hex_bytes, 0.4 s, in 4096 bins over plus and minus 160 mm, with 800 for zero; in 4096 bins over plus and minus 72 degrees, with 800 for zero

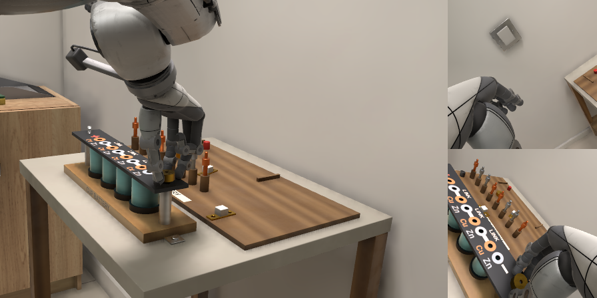R -68 245 702, 0 100 -1, 49 1 87, 20, tips 15 32 135, 26 67 135, 7 70 135, -11 43 71. L -364 37 1230, 0 100 0, -81 0 -59, 104, tips 9 10 133, 25 -112 135, 6 -113 135, -11 -113 131. Base. Camera 343, 2 28 96, 100 -7 0

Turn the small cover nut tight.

7FC7FA8078027FE943FAD80A8B17D07F77F27F88007A77E78007FC7E17FF8037FF800800800000800800800800800800800800800800800800800800800
